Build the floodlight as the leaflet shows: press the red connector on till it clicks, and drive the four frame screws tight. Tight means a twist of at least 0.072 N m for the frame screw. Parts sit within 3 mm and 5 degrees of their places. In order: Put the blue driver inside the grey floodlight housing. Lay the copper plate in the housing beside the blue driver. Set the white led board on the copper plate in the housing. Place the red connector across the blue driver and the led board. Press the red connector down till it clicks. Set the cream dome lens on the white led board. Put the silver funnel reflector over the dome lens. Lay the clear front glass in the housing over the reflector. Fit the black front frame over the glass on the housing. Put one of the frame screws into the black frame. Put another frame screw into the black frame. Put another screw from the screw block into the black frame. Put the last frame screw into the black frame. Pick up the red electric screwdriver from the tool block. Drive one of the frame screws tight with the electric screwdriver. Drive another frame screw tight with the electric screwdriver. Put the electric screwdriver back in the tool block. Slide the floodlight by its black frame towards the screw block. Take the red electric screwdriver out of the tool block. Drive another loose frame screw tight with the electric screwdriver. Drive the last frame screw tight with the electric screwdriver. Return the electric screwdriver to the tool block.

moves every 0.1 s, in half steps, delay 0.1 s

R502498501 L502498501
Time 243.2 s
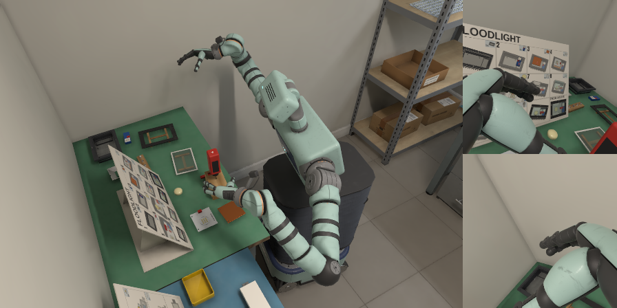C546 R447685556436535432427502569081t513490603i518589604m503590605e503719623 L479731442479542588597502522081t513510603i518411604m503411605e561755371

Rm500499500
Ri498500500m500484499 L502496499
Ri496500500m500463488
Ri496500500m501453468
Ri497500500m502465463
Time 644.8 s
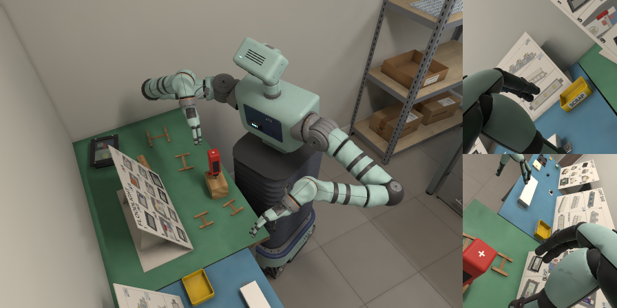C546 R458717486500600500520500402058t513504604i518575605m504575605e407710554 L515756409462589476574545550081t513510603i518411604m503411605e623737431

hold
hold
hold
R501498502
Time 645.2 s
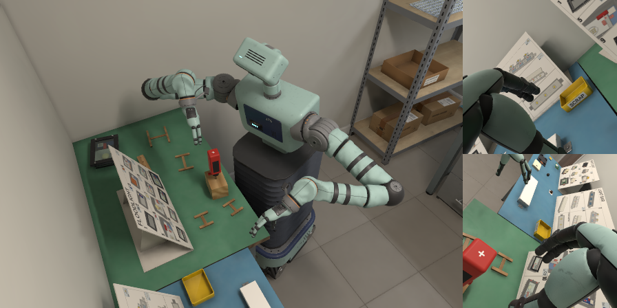C546 R458717486500600500520500402058t513504604i518575605m504575605e407709554 L515756409462589476574545550081t513510603i518411604m503411605e623737431

hold
hold
hold
hold
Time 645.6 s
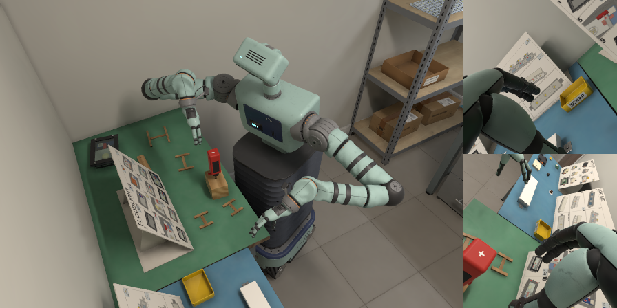C546 R458717486500600500520500402058t513504604i518575605m504575605e407710554 L515756409462589476574545550081t513510603i518411604m503411605e623737431

done
